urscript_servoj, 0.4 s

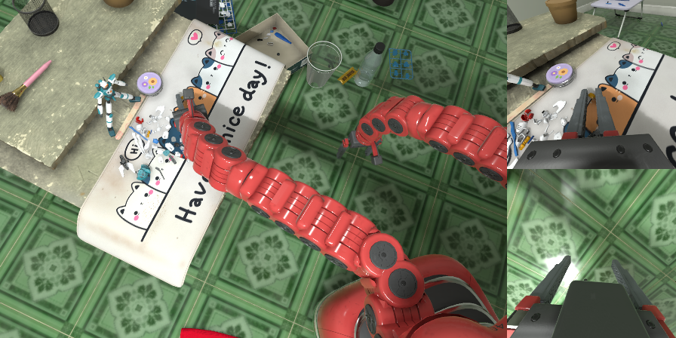R joints 31 36 -32 -12 20 -18 35, 613 -86 155, 0 0 -100, -26 -97 0, 80. L joints -15 32 25 -4 48 -14 113, 873 361 351, 83 -5 -56, -6 -100 0, 14. Torso joints 34. Camera 298 431 1361, 30 -16 -94, -37 -93 4
servoj([0.5445, 0.6254, -0.5620, -0.2044, 0.3472, -0.3060, 0.6037]) # right
rq_move(0) # right
servoj([-0.2567, 0.5499, 0.4392, -0.0643, 0.8375, -0.2381, 1.9688]) # left
rq_move(209) # left
set_torso([0.034])

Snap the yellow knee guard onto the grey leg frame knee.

servoj([0.5531, 0.6292, -0.5693, -0.2040, 0.3611, -0.3074, 0.6026]) # right
servoj([-0.7873, 0.5788, 0.6213, -0.0630, 0.2568, -0.1747, 2.6111]) # left
rq_move(215) # left
set_torso([0.031])
